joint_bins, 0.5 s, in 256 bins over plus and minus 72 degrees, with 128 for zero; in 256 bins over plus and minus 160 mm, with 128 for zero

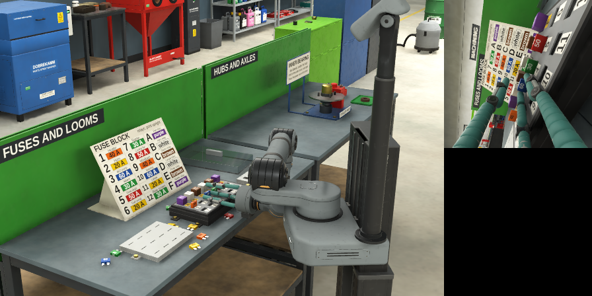R joints 15 92 81 114 70 112 -20, 384 -453 890, 84 -55 -5, -49 -71 -51, 40. Torso joints 748. Base. Camera 426 1730 1875, -4 -94 -35, -100 4 0

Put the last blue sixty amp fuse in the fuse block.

127 129 119 135 128 127 130 80 128 128 128 128
